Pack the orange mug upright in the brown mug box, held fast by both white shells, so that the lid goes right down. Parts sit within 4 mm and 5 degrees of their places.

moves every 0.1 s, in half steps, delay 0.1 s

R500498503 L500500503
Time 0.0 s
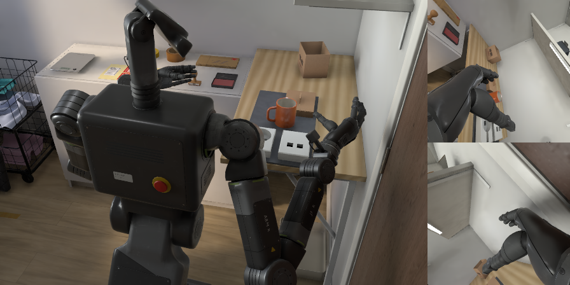C537 R586659501497490599592462498096t515488623i521606624m504606625r487607622l472604602e529708394 L474670581596485475472479406096t515512623i521394624m504394625r487393622l472396602e391716512

R500492503e496498505 L500494503e492490503
R500478503e491492511 L500478503e482472505
R498462501e485482518 L498460501e473450507
R498452501e485474520 L498452501e473440507
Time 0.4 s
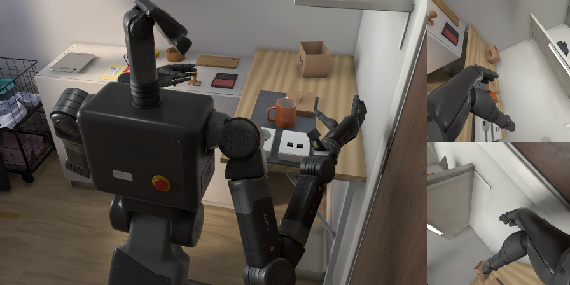C537 R586657501497489599592462498096t515488623i521606624m504606625r487607622l472604602e529708395 L474667581596485475472479406096t515512623i521394624m504394625r487393622l472396602e389714512

R500454503e484470519 L500458503e475440503
R501468504e485480518 L500470503e478454503
Re488494514 L500488503e482476503
hold
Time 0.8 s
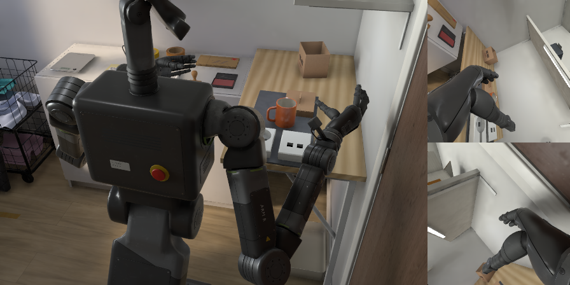C537 R586649501497490599592462498096t515488623i521606624m504606625r487607622l472604602e526703398 L474660581596485475472479406096t515512623i521394624m504394625r487393622l472396602e385703513

hold
hold
hold
hold
B500501498
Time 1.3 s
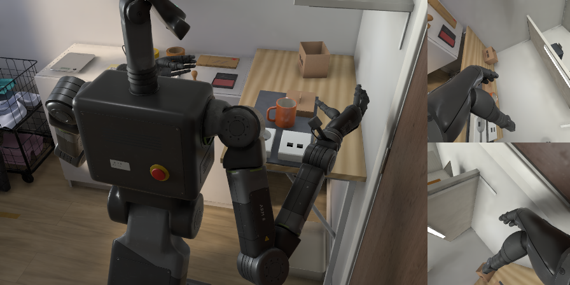C537 R586649501497490599592462498096t515488623i521606624m504606625r487607622l472604602e525703399 L474660581596485475472479406096t515512623i521394624m504394625r487393622l472396602e383702514

B501503493
B501506487
B502510480
B503513474
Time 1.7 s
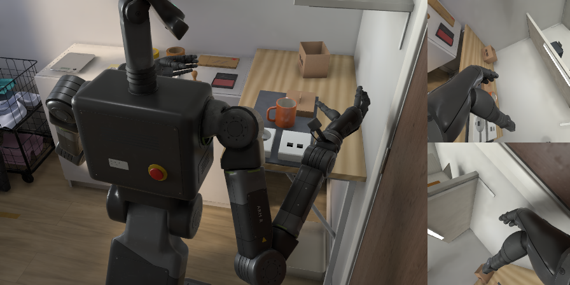C537 R586650497501490599592462495096t515488623i521606624m504606625r487607622l472604602e521703398 L477660581595486471469479407096t515512623i521394624m504394625r487393622l472396602e383702517

B504516469
B504518463
B505521457
B506523451
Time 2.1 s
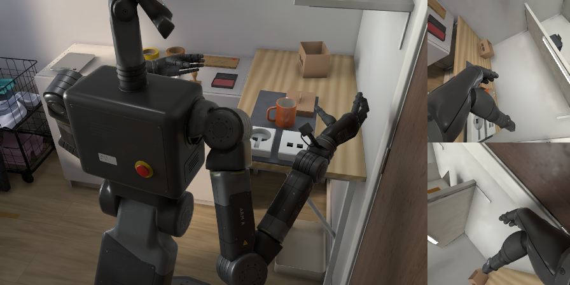C537 R583649488511490599591462486096t515488623i521606624m504606625r487607622l472604602e509703396 L483660583591485462459479411096t515512623i521394624m504394625r487393622l472396602e384702529

B506526447
B506528443
B508531437
B509533432
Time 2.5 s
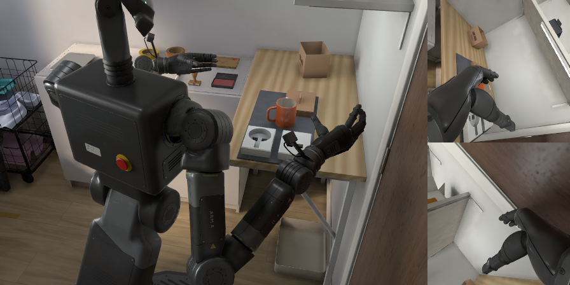C537 R577649473527489596588462471096t515488623i521606624m504606625r487607622l472604602e488703395 L494660583584486447445479419096t515512623i521394624m504394625r487393622l472396602e387702547

B509534430
B509536426
B510538422
B511539420
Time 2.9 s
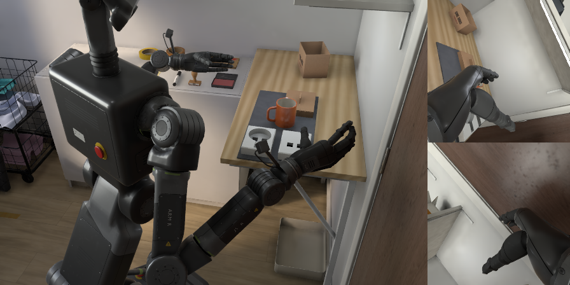C537 R565649457547490588580462453096t515488623i521606624m504606625r487607622l472604602e462703399 L507660582571485431429479432096t515512623i521394624m504394625r487393622l472396602e395702568

B511540416
B511541415
B512542412
B512543412
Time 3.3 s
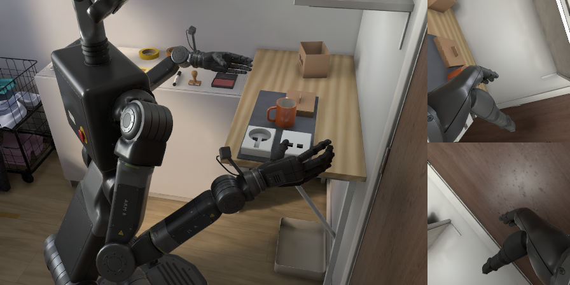C537 R550649443564490576568462437096t515488623i521606624m504606625r487607622l472604602e441703407 L520660577554485417417479449096t515512623i521394624m504394625r487393622l472396602e406702586

B512543411
B512543411
B513543410
B512543411
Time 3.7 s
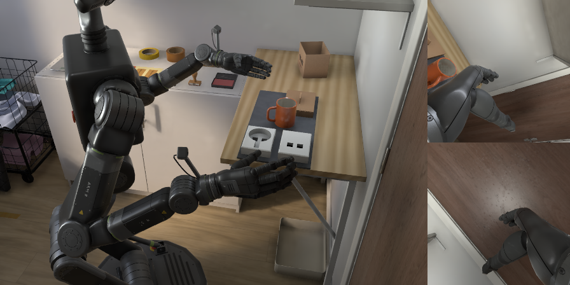C537 R528649431582490557549462422096t515488623i521606624m504606625r487607622l472604602e414703424 L534660569531485406406479472096t515512623i521394624m504394625r487393622l472396602e426702606

L504500499 B512543410
B512543412
B512541415
B511540417
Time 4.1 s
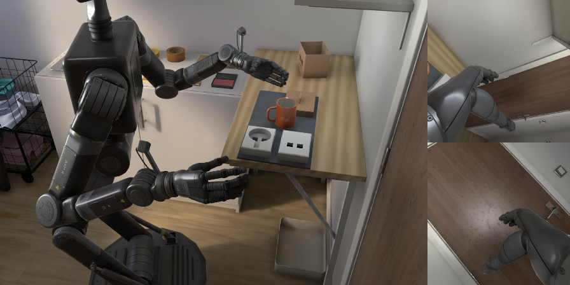C537 R505649425593490534528462412096t515488623i521606624m504606625r487607622l472604602e392703447 L545660557506485401402479497096t515512623i521394624m504394625r487393622l472396602e450702620

B511539418
B510538421
B510537424
B509535429
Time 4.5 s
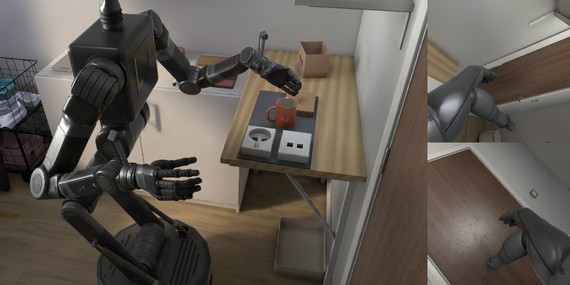C537 R483649425599490512507462408096t515488623i521606624m504606625r487607622l472604602e378703473 L553660544483485402404479519096t515512623i521394624m504394625r487393622l472396602e475702627

R502500499 B508533432
B507530437
B507528442
B507526447
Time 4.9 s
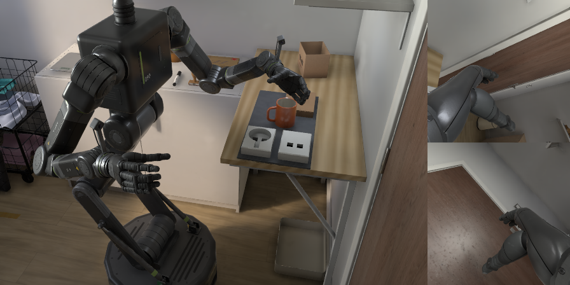C537 R463649430599490490487462408096t515488623i521606624m504606625r487607622l472604602e370703502 L557660531463485408411479539096t515512623i521394624m504394625r487393622l472396602e501702629

B506524452
B505521457
B504518462
B503515468
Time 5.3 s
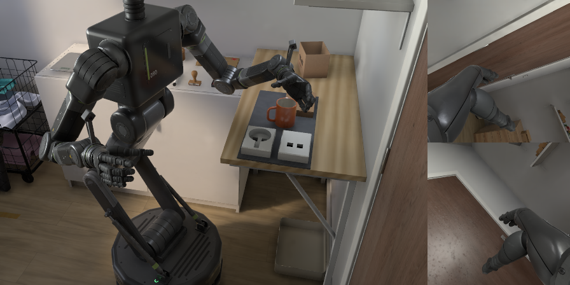C537 R453649434597490479477462411096t515488623i521606624m504606625r487607622l472604602e369703515 L558660523453485413416479549096t515512623i521394624m504394625r487393622l472396602e512702627

B503513473
B502510480
B502507486
B501504493
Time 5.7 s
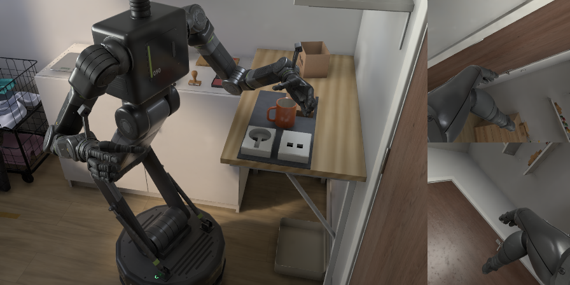C537 R447649437595490472470462412096t515488623i521606624m504606625r487607622l472604602e369703525 L558660519447485417419479555096t515512623i521394624m504394625r487393622l472396602e521702625

hold
hold
hold
hold
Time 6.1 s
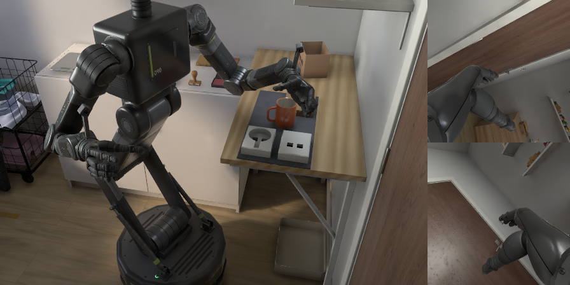C537 R447649437595490471470462413096t515488623i521606624m504606625r487607622l472604602e369703526 L558660518446485417420479556096t515512623i521394624m504394625r487393622l472396602e522702625

Li498500500m500512501r500507501l500501500
Li496500500m500543488r500533498l502518507
Li495500500m501558464r502561474l505549500
Lm502543455r502554453l507562474
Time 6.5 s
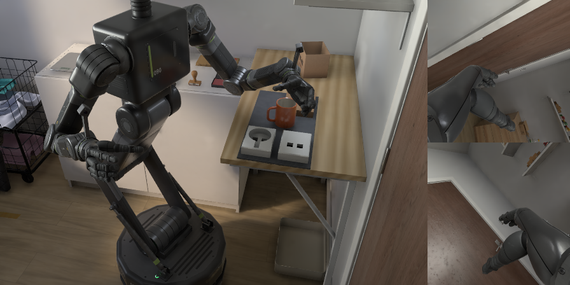C537 R447649437595490471470462413096t515488623i521606624m504606625r487607622l472604602e369703526 L558660518446485417420479556087t515512623i518395624m504425620r487416622l473407607e522702625

Li498500500m502519466r504530452l505543455
Lr502507473l503514462
Lm500502493r500501492l501500480
Lm500501495r500500495
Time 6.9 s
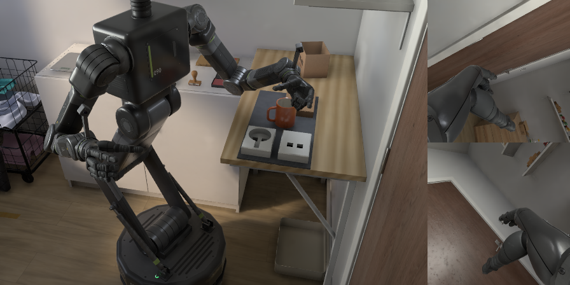C537 R446649437595490471470462413096t515488623i521606624m504606625r487607622l472604602e369703526 L558660518446485417420479556072t515512623i515395624m506456578r490460570l478461563e522702625

L497504500503500498500t500495501i500505501m500500497r500499496l501500496
L489514498511500495500t500490501i500510501
L476524497519500489500t500488501i500512501
L466534497527500483500t500487500i500513500
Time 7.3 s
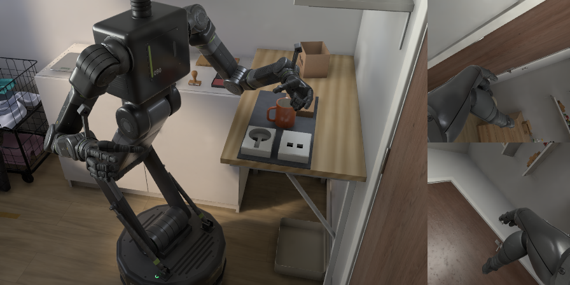C537 R447649437595490471470462413096t515488623i521606624m504606625r487607622l472604602e369703526 L556662518446490416419478555060t515505624i516403625m506456574r490460567l479461559e522702626

L459540497533500481500t500488500i500513500
L458544500535500480500t500487500i500513500
L464544501535500480500t500486500i500513500
L470546502537500479500t500488500i500512500
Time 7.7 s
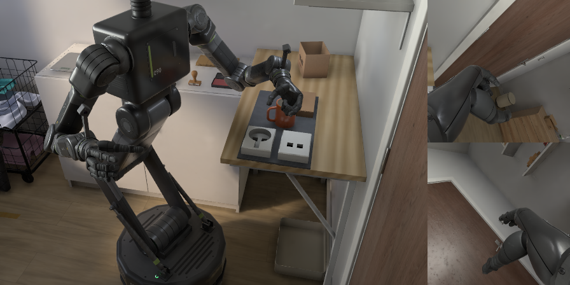C537 R446649437595490471470462413096t515488623i521606624m504606625r487607622l472604602e369703526 L548672518447518417416477549033t515487624i516421625m506456575r490460566l479461559e524700630

L478546503535500477500t500490500i500512500
L485548503535500477500t500492500i500511500
L491546504537500479500t500491500i500504500
L493544507537500479500t500497500i500504500
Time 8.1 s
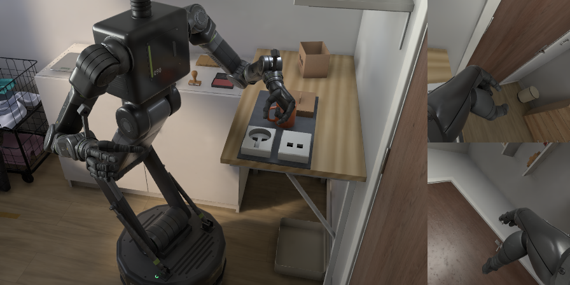C537 R446649437595490471470462413096t515488623i521606624m504606625r487607622l472604602e369703526 L544682519451544424413478544015t515475624i516434625m506456575r490460566l479461559e528698631

L494542512537500479500t500496500
L493540515535500477500t500498499i500503499
L491534519534500479500t501487496i501513496m500500498r500500498l500500499
L490532524537500479500t500499500i499500500m500500499r500500499l499500500
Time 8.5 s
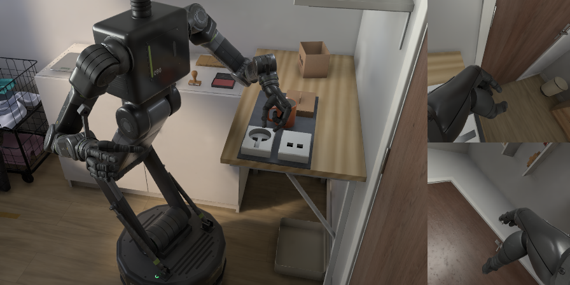C537 R446649437595490471470462413096t515488623i521606624m504606625r487607622l472604602e369703526 L543689521458564436410481539010t515471624i516437625m506456574r490460566l479461559e531695630

L489528530537498479500t501492498i501507498m500500499r500500499l500500499
L490524534537498479500t499505502i499494502m500500501r500500501l500500501
L488520538534498479500t500498500i500502500r499500500
L490516541537500479500t499505502i499494502r500500501
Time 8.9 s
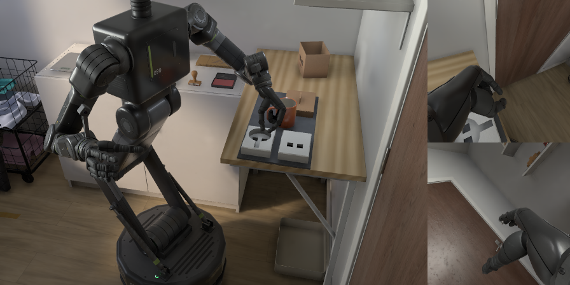C537 R446649437595490471470462413096t515488623i521606624m504606625r487607622l472604602e369703526 L541695528469582453407485534003t516467623i516440624m506456574r490460566l479461559e534693628

L490512544537500479500
L492508545537498479500
L492506547535498477500t500501500
L491500550537498479500
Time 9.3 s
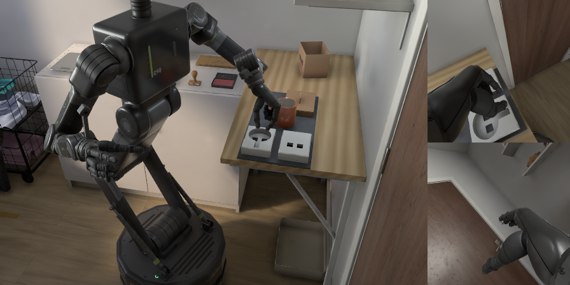C537 R446649437595490471470462413096t515488623i521606624m504606625r487607622l472604602e369703526 L539698539484596476405492530009t515470625i515437625m506456574r490460566l479461560e538689625

L491496550535498480500e534462486
L491492546532500483500e560422492
L493492546529500482500e582374498
L497504551532498483500e581354494
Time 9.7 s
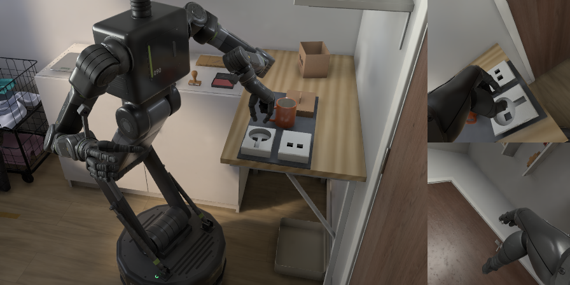C537 R446649437595490471470462413096t515488623i521606624m504606625r487607622l472604602e369703526 L538698547496600494404498528009t515470624i515437625m506456574r490460566l479461560e544682624

L501518553532496483500e563356485
L505548538525496490500e537400486
L511574519514498495500e514458495
L512578506
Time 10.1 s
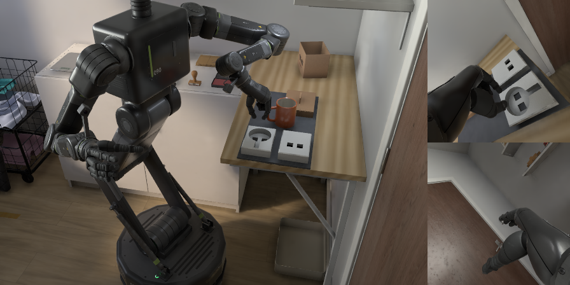C537 R446649437595490471470462413096t515488623i521606624m504606625r487607622l472604602e369703526 L538703556506599512404503526009t515470624i515437625m506456574r490460566l479461560e556657622

L510560500
L506532498
L503514498
hold
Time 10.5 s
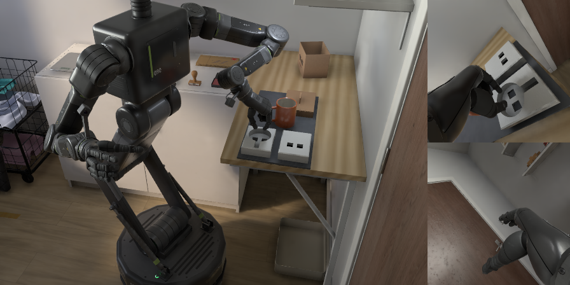C537 R447649437595490471470462413096t515488623i521606624m504606625r487607622l472604602e369703526 L540713557506599513403503526009t515470624i515437625m506456574r490460566l479461560e556659623

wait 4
L503498500
hold
hold
hold
L502522496
L502544496
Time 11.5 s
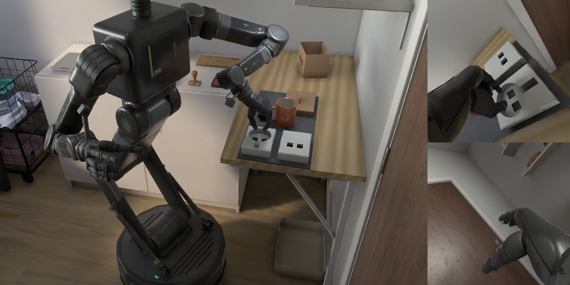C537 R446649437595490471470462413096t515488623i521606624m504606625r487607622l472604602e369703526 L540713557506599513404503526009t515470624i515437625m506456574r490460566l479461560e556659623

L500560497
L502560499e492522499
L500548500
L502534499
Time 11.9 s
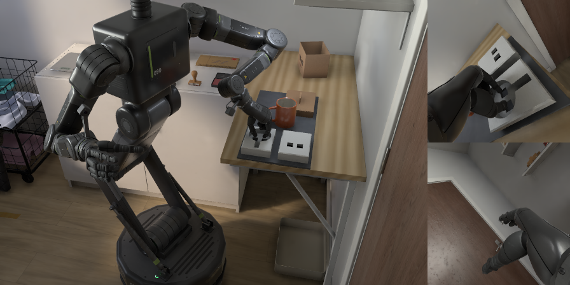C537 R446649437595490471470462413096t515488623i521606624m504606625r487607622l472604602e369703526 L540724556506599513404502526009t515470624i515437625m506456574r490460566l479461560e554664622

hold
hold
L501502502
hold
